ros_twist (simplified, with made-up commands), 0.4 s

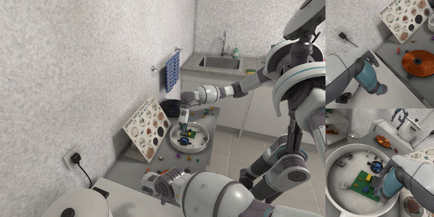R 553 -94 825, -1 0 -100, 6 100 0, 20, tips 22 30 153, 23 84 154, 9 55 79. L 522 501 955, 1 0 -100, -95 31 -1, 50, tips 21 -10 153, 21 -106 155, 8 -54 93. Base. Camera 301 879 1702, 33 -76 -56, -93 -37 -4

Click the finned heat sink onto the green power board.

right_twist: {linear: {x: 0.000, y: 0.000, z: -0.018}, angular: {x: 0.00, y: 0.00, z: 0.00}}
right_gripper: {position: 0.005}
right_thumb: {thumb_x: 0.000, thumb_y: 0.000, thumb_z: 0.000}
right_index: {index_x: 0.000, index_y: 0.000, index_z: 0.000}
right_middle: {middle_x: 0.000, middle_y: 0.000, middle_z: 0.000}
left_twist: {linear: {x: 0.000, y: 0.000, z: 0.000}, angular: {x: 0.00, y: 0.00, z: 0.00}}
left_gripper: {position: 0.049}
left_thumb: {thumb_x: 0.000, thumb_y: 0.000, thumb_z: 0.000}
left_index: {index_x: 0.000, index_y: 0.000, index_z: 0.000}
left_middle: {middle_x: 0.000, middle_y: 0.000, middle_z: 0.000}
cmd_vel: {linear: {x: 0.000, y: 0.000}, angular: {z: 0.000}}
